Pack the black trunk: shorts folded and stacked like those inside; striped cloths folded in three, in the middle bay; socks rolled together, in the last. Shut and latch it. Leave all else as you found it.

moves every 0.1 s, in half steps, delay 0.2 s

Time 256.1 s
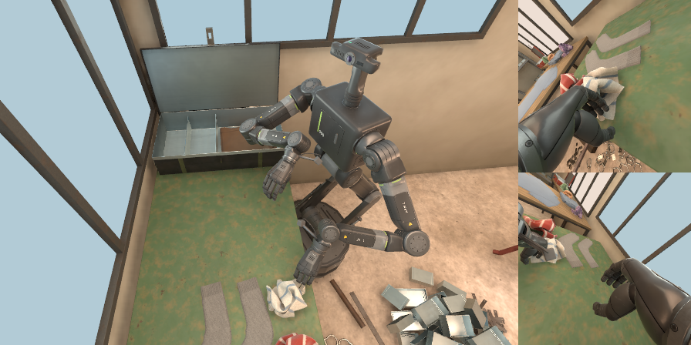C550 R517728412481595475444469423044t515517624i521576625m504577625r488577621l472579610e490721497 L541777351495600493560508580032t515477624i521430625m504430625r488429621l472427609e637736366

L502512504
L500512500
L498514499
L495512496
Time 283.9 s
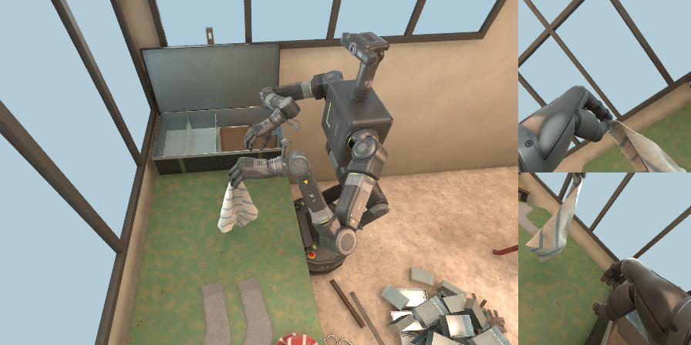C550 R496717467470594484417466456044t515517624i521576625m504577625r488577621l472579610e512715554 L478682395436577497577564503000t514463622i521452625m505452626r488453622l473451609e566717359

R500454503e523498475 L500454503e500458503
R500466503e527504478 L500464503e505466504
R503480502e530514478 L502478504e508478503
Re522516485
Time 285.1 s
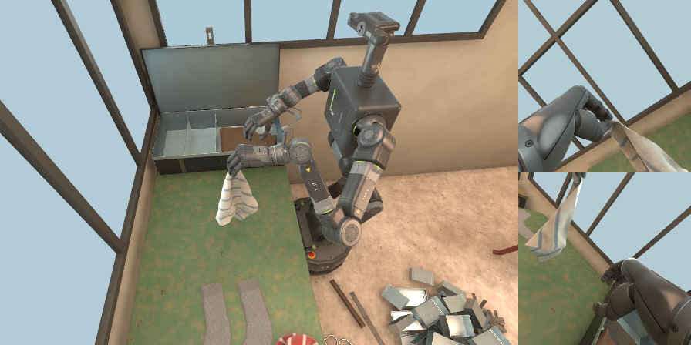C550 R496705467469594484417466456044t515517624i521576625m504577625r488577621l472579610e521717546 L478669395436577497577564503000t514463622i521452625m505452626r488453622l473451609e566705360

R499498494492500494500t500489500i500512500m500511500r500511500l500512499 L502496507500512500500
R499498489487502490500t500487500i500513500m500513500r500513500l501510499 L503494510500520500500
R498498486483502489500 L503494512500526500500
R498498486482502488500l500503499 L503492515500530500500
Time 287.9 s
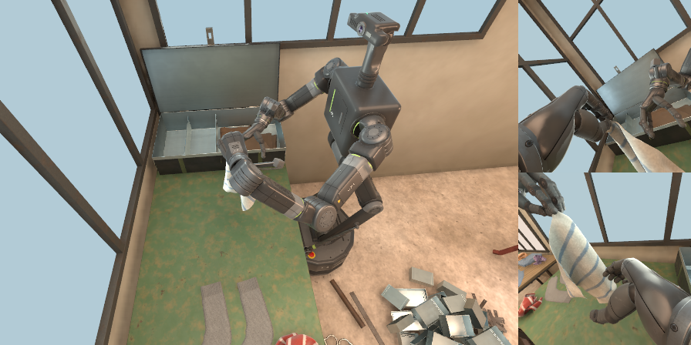C550 R492705441514559421402495478073t515503624i521590625m504591625r488591621l472592608e530728544 L478664414481577561522564427000t514462622i521452625m505452626r488453622l473451609e546695370

R501500493489500494500e503502502 L503494510500516500500
R502498497 L503496505500510500500
R502496501498502499500
R502498501498500499500 L502498504
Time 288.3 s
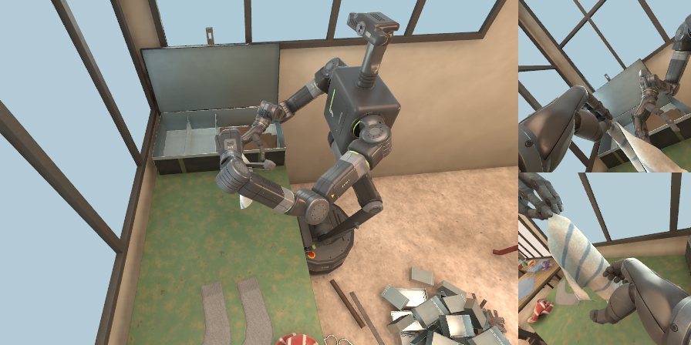C550 R491705438518551416402500479073t515503624i521590625m504591625r488591621l472592608e531729543 L478663416491577564511564424000t514462622i521452625m505452626r488453622l473451609e540691374

hold
hold
hold
hold
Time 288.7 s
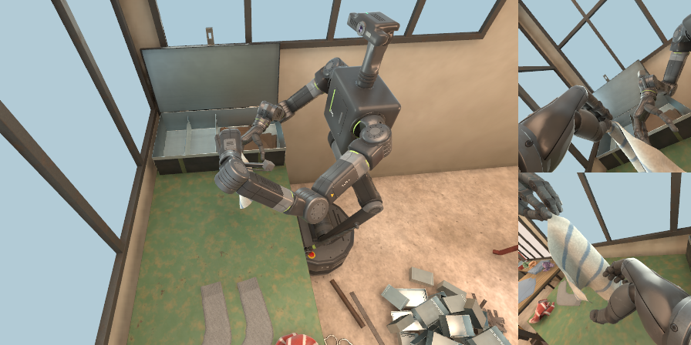C550 R491705438518550415402500479073t515503624i521590625m504591625r488591621l472592608e531729543 L478663416492577564510564424000t514462622i521452625m505452626r488453622l473451609e539691375

R503496502
hold
hold
hold
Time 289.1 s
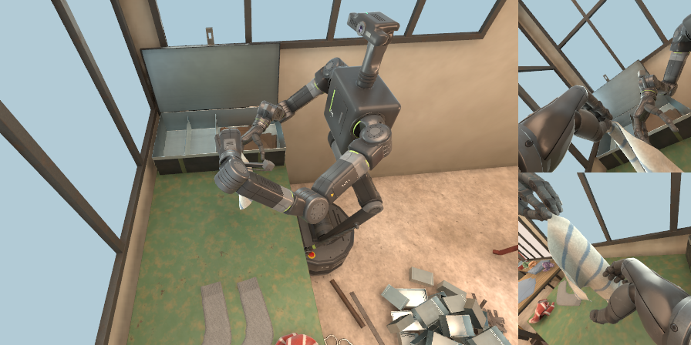C550 R491705438518550415402500480073t515503624i521590625m504591625r488591621l472592608e531729543 L478663416492577563510564424000t514462622i521452625m505452626r488453622l473451609e539691375

hold
hold
hold
hold
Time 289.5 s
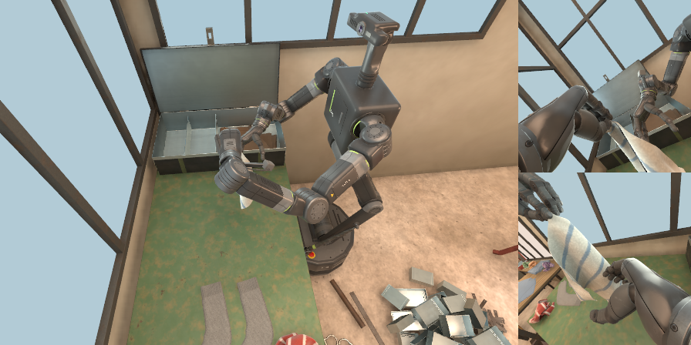C550 R492705438518550415402500480073t515503624i521590625m504591625r488591621l472592608e531729543 L478663416492577563510564424000t514462622i521452625m505452626r488453622l473451609e539691375

hold
hold
hold
hold
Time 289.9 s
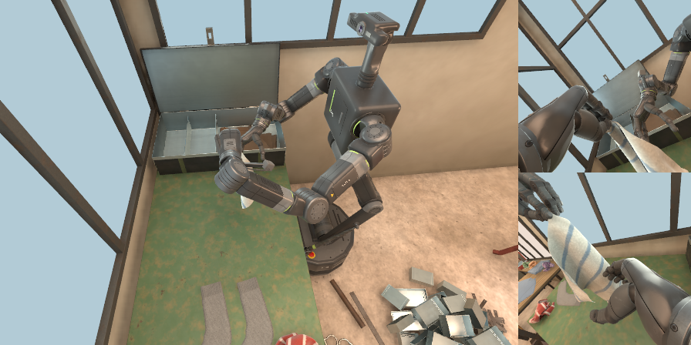C550 R492705438518550415402500479073t515503624i521590625m504591625r488591621l472592608e531729543 L478663416492577563510564424000t514462622i521452625m505452626r488453622l473451609e539691375

hold
hold
hold
hold
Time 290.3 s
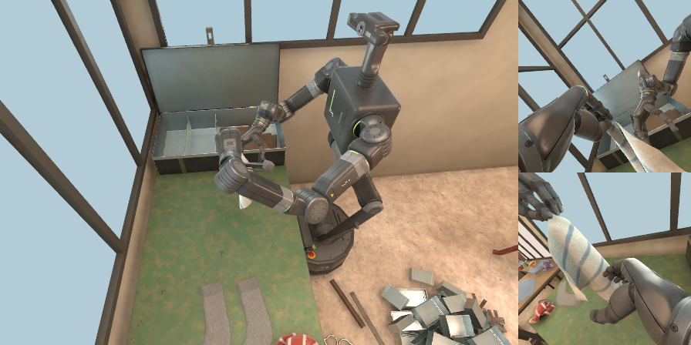C550 R492705438518550415402500479073t515503624i521590625m504591625r488591621l472592608e531729543 L478663416492577563510564424000t514462622i521452625m505452626r488453622l473451609e539691375

hold
hold
hold
hold
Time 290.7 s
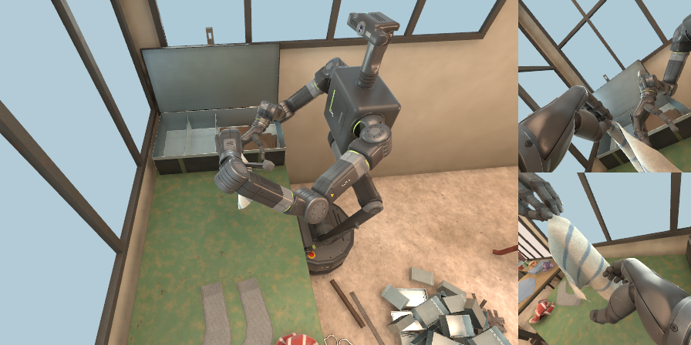C550 R492705438518550415402500479073t515503624i521590625m504591625r488591621l472592608e531729543 L478663416492577563510564424000t514462622i521452625m505452626r488453622l473451609e539691375

hold
hold
hold
hold
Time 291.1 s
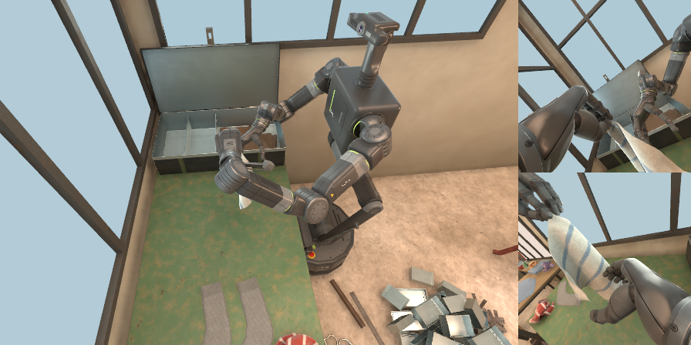C550 R492705438518550415402500479073t515503624i521590625m504591625r488591621l472592608e531729543 L478663416492577563510564424000t514462622i521452625m505452626r488453622l473451609e539691375

hold
hold
hold
hold
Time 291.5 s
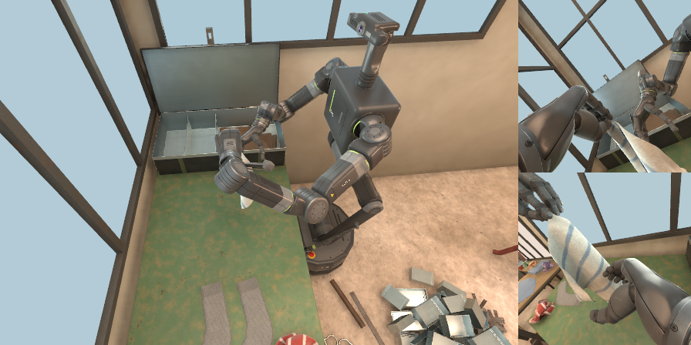C550 R492705438518550415402500479073t515503624i521590625m504591625r488591621l472592608e531729543 L478663416492577563510564424000t514462622i521452625m505452626r488453622l473451609e539691375

hold
R503504492t500505500i500496500m500496500r500496500l500496501e497498498
R507510482t500506500i500495500m500495500r500495500l500495501e495496496
R509518469497502500500t500506500i500495500m500495500r500495500l500496500e495496491
R510522462497504500500t500501500i500499500m500499500r500496500l499500499e502504478
R509526456t500508500i500495500m500498500l499502498e509512466
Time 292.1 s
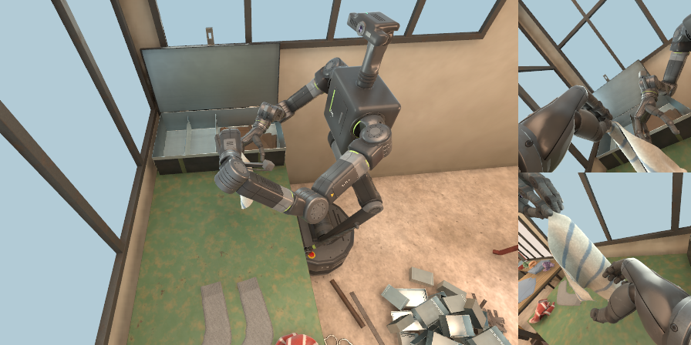C550 R492706436518550415402500479066t515507624i521587625m504588625r488588621l473586610e530728543 L478663416492577563510564424000t514462622i521452625m505452626r488453622l473451609e539691375

R511526455497502500500t500502500i500498500m500498500l499506498e516514461
R511526455497502500500t500506500i500497500m500497500r500495500l500499498e517514462
R511524457497504500500t500498500i500501500r500499500l500500499e517514462
R509520466
